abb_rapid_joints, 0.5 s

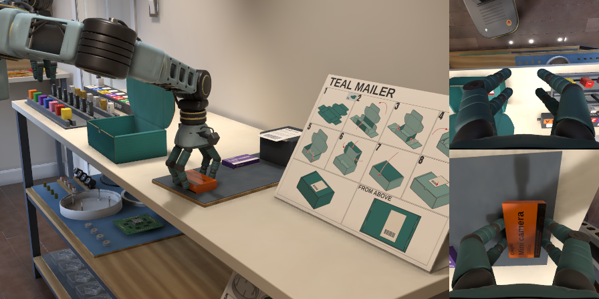R joints 74 85 -95 107 -98 71 31, 396 -417 848, 0 0 -100, -99 13 0, 52, tips 18 -34 131, 19 35 131, -19 35 131, -19 -34 131. L joints 71 62 -58 130 -87 107 141, 363 214 1025, 0 0 -100, 26 97 0, 39, tips 18 28 131, 19 -28 131, -19 -27 131, -19 28 131. Torso joints 701. Base. Camera -415 -1352 1275, 67 69 -28, 72 -70 -1
T_ROB_R: MoveAbsJ [74.0,84.9,-94.6,107.2,-97.6,70.6,30.9], vmax, fine, tool0;
T_ROB_R: g_MoveTo 52.0;
T_ROB_R: Set_thumb [18.4,-33.5,130.6];
T_ROB_R: Set_index [18.6,34.7,130.9];
T_ROB_R: Set_middle [-18.6,34.6,130.9];
T_ROB_R: Set_ring [-18.6,-33.7,130.9];
T_ROB_L: MoveAbsJ [70.8,62.3,-57.7,130.0,-87.2,107.1,140.7], vmax, fine, tool0;
T_ROB_L: g_MoveTo 39.4;
T_ROB_L: Set_thumb [18.4,27.9,131.1];
T_ROB_L: Set_index [18.6,-27.7,131.0];
T_ROB_L: Set_middle [-18.6,-27.4,131.0];
T_ROB_L: Set_ring [-18.6,27.7,131.0];
Set_torso [701.3];
Set_base [0.0,0.0,0.0];

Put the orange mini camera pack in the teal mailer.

T_ROB_R: MoveAbsJ [79.1,86.2,-88.3,112.8,-94.1,81.6,34.7], vmax, fine, tool0;
T_ROB_R: g_MoveTo 37.0;
T_ROB_R: Set_thumb [18.4,-24.2,129.0];
T_ROB_R: Set_index [18.6,18.9,128.2];
T_ROB_R: Set_middle [-18.6,19.9,128.3];
T_ROB_R: Set_ring [-18.6,-19.3,128.3];
T_ROB_L: g_MoveTo 39.5;
T_ROB_L: Set_thumb [18.4,27.4,131.2];
T_ROB_L: Set_index [18.6,-27.4,131.5];
T_ROB_L: Set_middle [-18.6,-27.1,131.2];
T_ROB_L: Set_ring [-18.6,27.5,131.4];
Set_base [-0.1,0.0,0.0];
